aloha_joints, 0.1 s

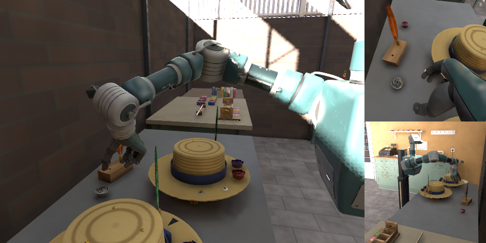R joints 110 5 -113 79 -90 97 5, 600 15 148, 46 8 -88, -24 -95 -22, 54, tips 15 12 125, 24 81 126, 6 81 126, -10 41 66, -22 39 60. Torso joints 612. Base. Camera 249 499 433, 30 -91 -28, -95 -31 0
[1.914, 0.084, -1.977, 1.387, -1.567, 1.699, 0.079, 0.56, 0.015, 0.012, 0.125, 0.024, 0.081, 0.126, 0.006, 0.081, 0.126, -0.010, 0.041, 0.066, -0.022, 0.039, 0.060, 0.612, 0.000, 0.000, 0.000]

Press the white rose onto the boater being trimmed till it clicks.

[1.856, 0.026, -2.039, 1.220, -1.620, 1.693, -0.057, 0.56, 0.015, 0.013, 0.125, 0.024, 0.081, 0.126, 0.006, 0.081, 0.126, -0.010, 0.041, 0.066, -0.021, 0.039, 0.060, 0.612, 0.000, 0.000, 0.000]
